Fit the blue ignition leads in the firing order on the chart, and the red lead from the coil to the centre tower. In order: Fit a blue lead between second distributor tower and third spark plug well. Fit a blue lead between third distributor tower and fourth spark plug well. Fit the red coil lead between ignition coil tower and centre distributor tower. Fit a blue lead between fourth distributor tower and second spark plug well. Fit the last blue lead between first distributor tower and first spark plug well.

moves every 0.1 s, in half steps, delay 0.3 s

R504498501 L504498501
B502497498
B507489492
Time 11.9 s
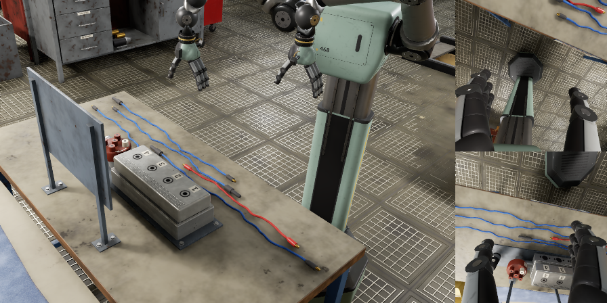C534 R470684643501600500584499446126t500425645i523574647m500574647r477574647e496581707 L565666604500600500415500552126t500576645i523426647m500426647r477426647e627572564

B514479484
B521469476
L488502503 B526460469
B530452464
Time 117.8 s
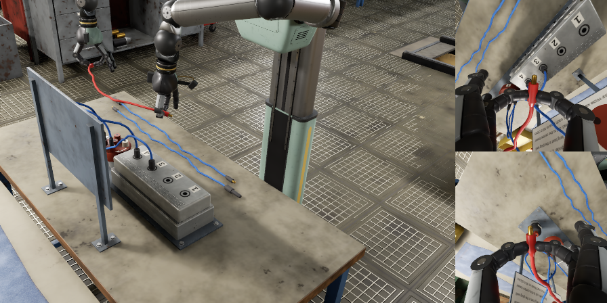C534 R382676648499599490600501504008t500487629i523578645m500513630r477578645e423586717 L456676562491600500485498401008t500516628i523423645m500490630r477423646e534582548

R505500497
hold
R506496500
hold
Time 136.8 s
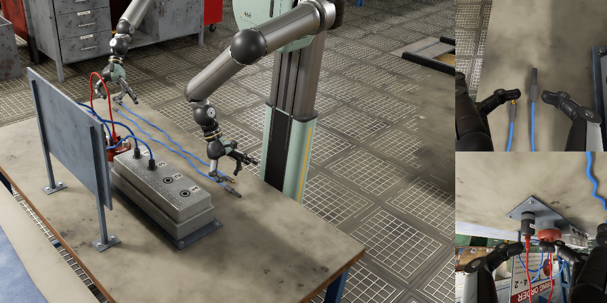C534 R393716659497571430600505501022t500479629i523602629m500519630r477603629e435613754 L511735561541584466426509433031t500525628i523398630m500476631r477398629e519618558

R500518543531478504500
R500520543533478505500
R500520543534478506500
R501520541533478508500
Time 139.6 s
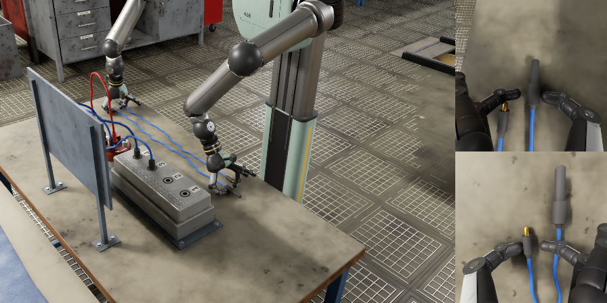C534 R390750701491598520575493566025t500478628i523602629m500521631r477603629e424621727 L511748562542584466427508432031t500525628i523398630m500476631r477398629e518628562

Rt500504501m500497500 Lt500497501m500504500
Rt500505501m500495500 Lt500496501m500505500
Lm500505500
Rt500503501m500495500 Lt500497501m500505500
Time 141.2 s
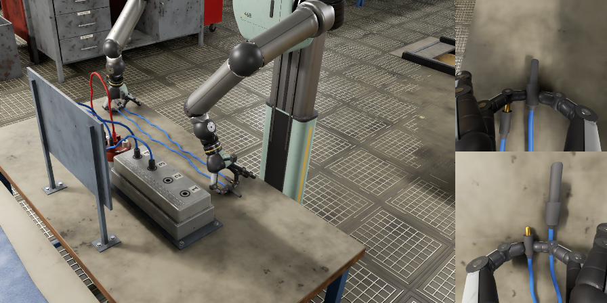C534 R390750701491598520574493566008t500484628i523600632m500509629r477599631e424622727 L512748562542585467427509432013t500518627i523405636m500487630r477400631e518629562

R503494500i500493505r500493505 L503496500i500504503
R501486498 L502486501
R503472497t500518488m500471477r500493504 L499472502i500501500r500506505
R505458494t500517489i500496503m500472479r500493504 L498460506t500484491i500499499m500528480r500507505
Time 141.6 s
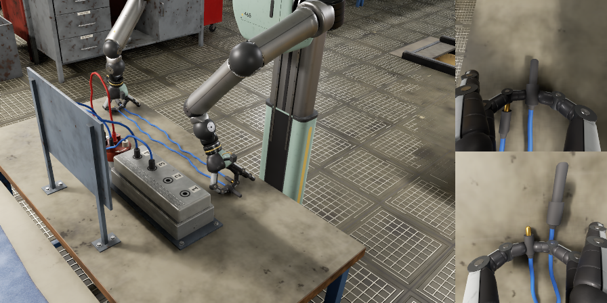C534 R390749701492598520574493566007t500485628i523592638m500510630r477595635e424621727 L512748562542585467427509432013t500518627i523412640m500487630r477402633e519628562

R512450492t500514492i500494504m500477484r500493504 L498452509t500487493i500500499m500523485r500507504e493464496
R515444489t500511495m500481489r500493504 L494446510t500490495i500499499m500518489r500507504e490460499
R513446488t500509496i500499500m500484491r500493504 L491448511t500492497i500497498m500515492r500507504
R511456491i500502499r500493503 L494458510i500495497r500507504
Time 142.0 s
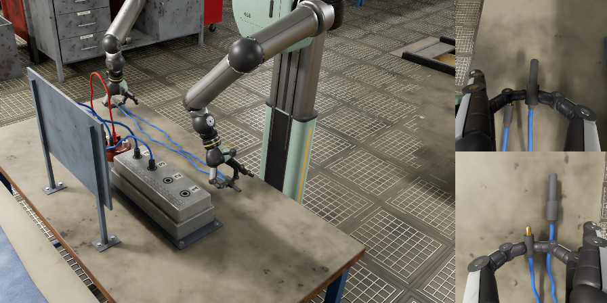C534 R391742700491598520575493566007t500485628i523587641m500510630r477587640e424617730 L511740563541585466427509432013t500518628i523416643m500487630r477410639e518622561

R508470494i500502499r500494503 L498470506t500492496r500507503
R505486497i500499500
Ri500502499r500499501 Li500496497m500515491r500503501
Ri500502499
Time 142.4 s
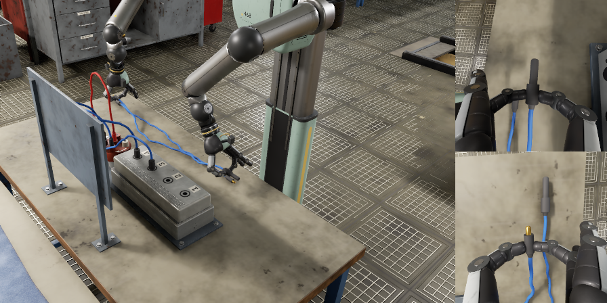C534 R392733698491598520575493566008t500484629i523587641m500510631r477578644e425613734 L509731565541585466427508432014t500518628i523416643m500487631r477419644e517616560

Ri500500499
Ri500501499
Rt500510494i500501500
Ri500496502 L502500501
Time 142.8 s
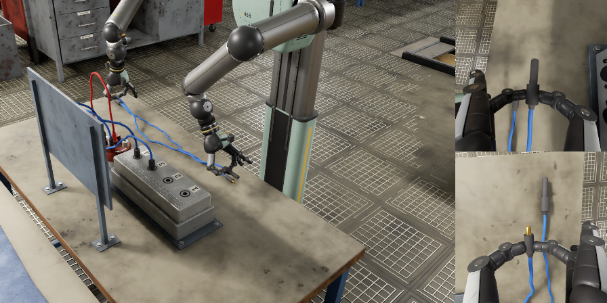C534 R392733698491598520575493566008t500484629i523587641m500510631r477578645e425613734 L509731565542584466427509432014t500518628i523416643m500487631r477421645e517616560

Ri500497502
Ri500501499
hold
hold
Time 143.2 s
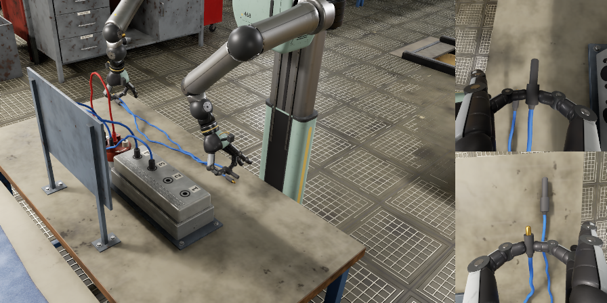C534 R393733698491598520575493566008t500484629i523583644m500510631r477578645e425613734 L508731565542584466427509432014t500518628i523417643m500487631r477422645e517616560

hold
R506478490500502500500 L505480491502496504500
R508458478497508500500 L507462480505492510500
R512442465494512500500 L510446467507488514500
R517430459496516499500 L511434460508484515500
R516416451494518500500 L511420451508482518500
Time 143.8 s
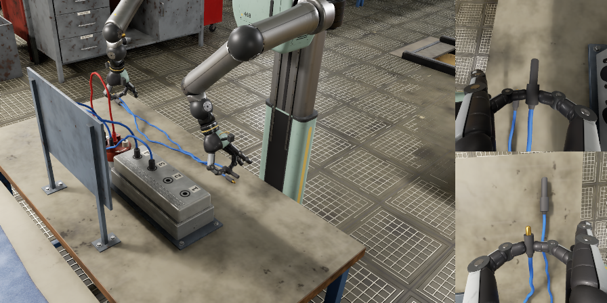C534 R393730696491598520575493565008t500484629i523584643m500510631r477578645e425612734 L509729564541586468429508430014t500518628i523417643m500487631r477422645e521612556

R515408447494520500500t500512493m500482488 L512412447511480520500
R516406445493522499500t500514492m500479486e493464481 L512408447510480522500e601428448
R517404441493522499500t500515490m500476483e492450472 L510406445510478522500e606432457
R514406438491522498500t500517489m500474480e492438464 L507410440512476523500e608446467
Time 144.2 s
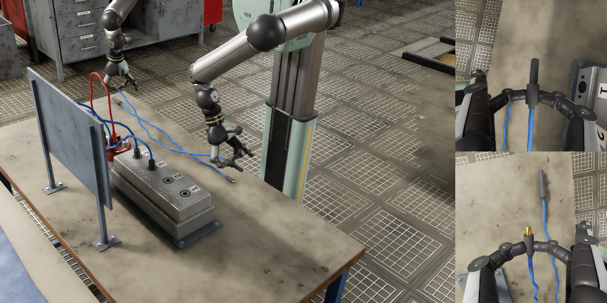C534 R395714687493598516583497556008t500484629i523584643m500510631r477577645e425606734 L510714555533592478437504423014t500518628i523417643m500487631r477422645e538597542

R510412434491524498500t500518487m500472477e494434458 L501416438512476523500
R501418426489528498500t500518488m500472478e496444456 L493422432510474525500
R492428424486528498500t500516489m500475481r500499500e497454455 L484432430509472523500
R480440419483530498500t500513492i500503498m500479486r500497501e497464452 L471444427509470523500
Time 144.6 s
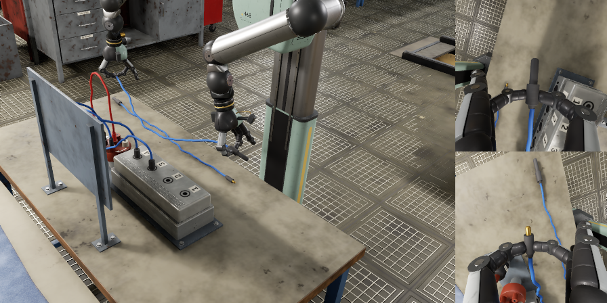C534 R398694673496599511591499541007t500485628i523584643m500510630r477577645e424594729 L511694542519598490450501413014t500518628i523417643m500487631r477422645e562585534

R472454417483530498500t500509495m500484491r500497501e495478451 L460456428506470524500
R464472416481530497500t500510495i500504498m500483490r500499500e494494449 L451472428504470522500
R459484414477532499500t500509495m500484491r500501500 L441482430503468521500
R463494420476530500500t500511493i500504497m500481487r500502499 L443492440503470521500t500491495m500517490r500501500
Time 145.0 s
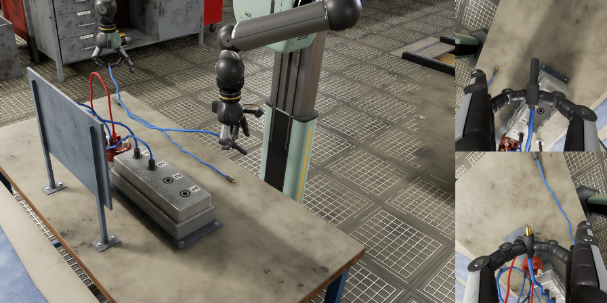C534 R395680656498600501598502520007t500485628i523584643m500510631r477576646e423586720 L506680527502600499470500405014t500518628i523417643m500487631r477422645e575582532

R475502425475528502500t500513492i500503498m500479485r500502499 L447498454503472521500
R495512432472526502500t500515490i500500499m500476482 L456502475501474520500t500489494m500519487
R516520442469524505500t500517489i500498501m500474480 L464506493500478518500m500519488r500501501
R535532454467522508500t500519487i500497502m500472477 L474514515500482516500t500491496i500495497m500516491
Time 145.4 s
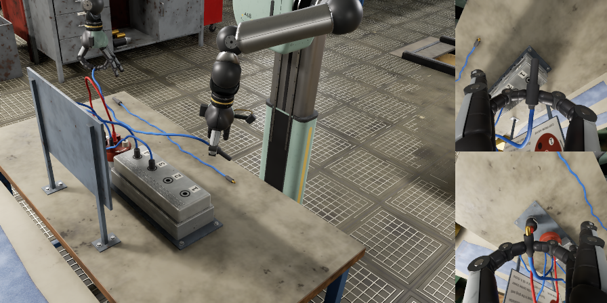C534 R386677637498599485600502496008t500484629i523587641m500510631r477576646e422588712 L493677512486599501492500400014t500518628i523417643m500487631r477422645e573586531

R551540460464518511500i500495503m500471476 L481520534498486514500t500492496m500515491
R561544466464514511500i500497502 L485522545497490513500
R567546468464514511500i500499500 L488522548498490511500r500499500
R569548467462514510500 L489524549499490513500e508518497
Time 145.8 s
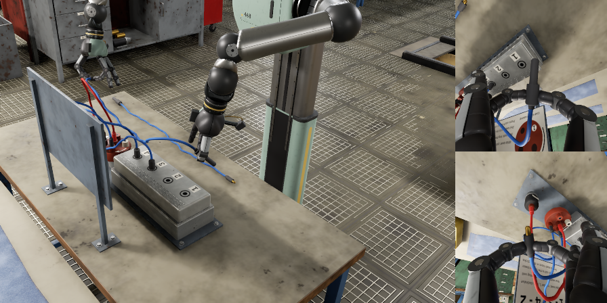C534 R390683623489593465598503478007t500485628i523586642m500510631r477577645e421597720 L485680512475597499508501400013t500518628i523416643m500487631r477423645e575591530

R567548468464514511500 L489524549499490513500e504512498
R564548469463512512500i500498501 L490524545499490510500t500490495m500518489e503518497
R560546470463512512500i500496502 L490520542499492510500t500491496m500517490e500522497
R541538477465508512500 L492516533501494508500t500489494m500519487e498514499
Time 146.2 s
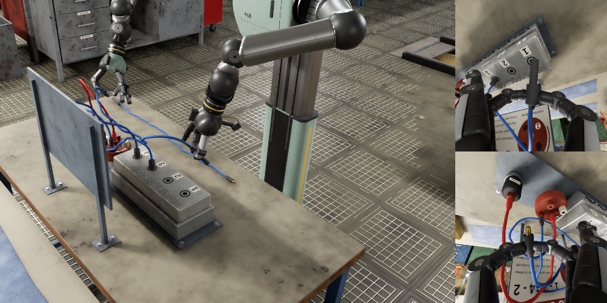C534 R404693615478580444594503467007t500485628i523583643m500510631r477577645e423608727 L482686522466594495516500401014t500518628i523413641m500487631r477422645e578594529

R520532483468504512500 L497510521500496506500t500487493m500522485
R506526487473502513500 L499504513t500485492m500525483
R499520492475500513500 L499502507499500502500m500524483
R497516492477500512500t500517488i500498500m500472478 L500502506t500489494i500501500m500519488r500502500
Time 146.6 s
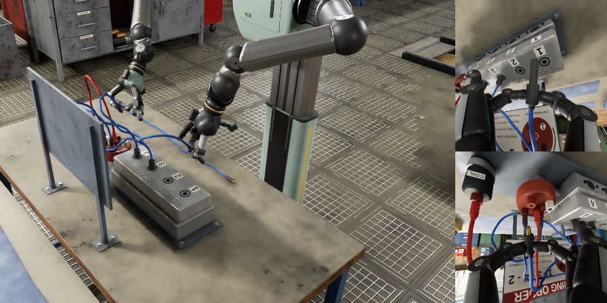C534 R414701608467561428591501459007t500485628i523580644m500510631r477577645e424621728 L479690529461592492522501402013t500518628i523413641m500487631r477422645e578597529

R497516492478500510500t500518488m500472477 L502502507t500492497m500515492
R498516490478500510500t500519487m500471476 L500500506499498502500t500492496i500499499
R496516489477500512500t500516490i500498501m500474481r500499501 L500500506i500496497r500499500
R496514489478500513500t500513492m500478485 L500500506
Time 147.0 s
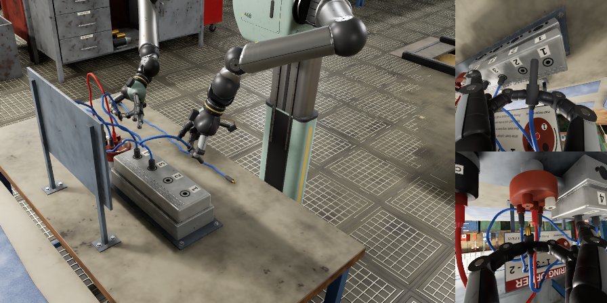C534 R413706606462544419591501458007t500485628i523578645m500510631r477577645e426630726 L479691531460591492522501402013t500518628i523415642m500487631r477424646e578597529

R497514492480500511500t500510494i500497501m500483489r500497501 L500500506502500501500
R497514492482500508500t500509495i500499501m500484490r500499500
R498510493485500508500i500501500 L502500504
R501504496490502505500r500502499 L502498504499500502500
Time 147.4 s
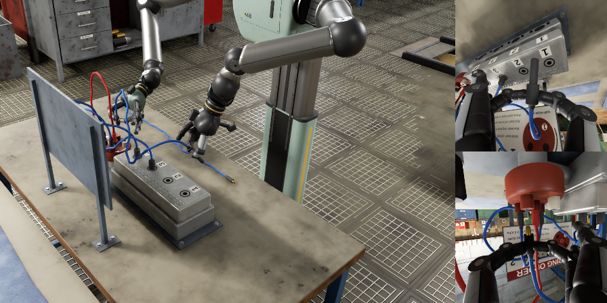C534 R412709603460527413591502458007t500485628i523576646m500510631r477577646e428640721 L479691532459591491523501403014t500518628i523417644m500487631r477423646e578598529

hold
R502498501
hold
hold
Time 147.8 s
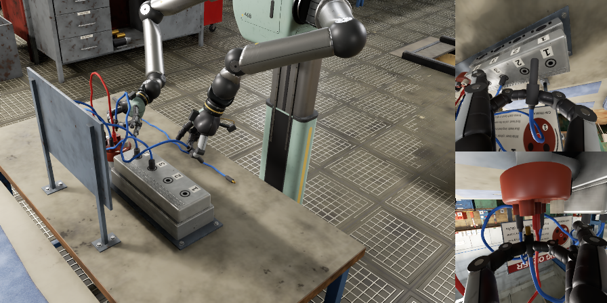C534 R411711601458518411591501458008t500484629i523576646m500510631r477576646e430645718 L479692532459591491523501403014t500518628i523417644m500487631r477423646e578598529

hold
L500498503
R500500503
hold
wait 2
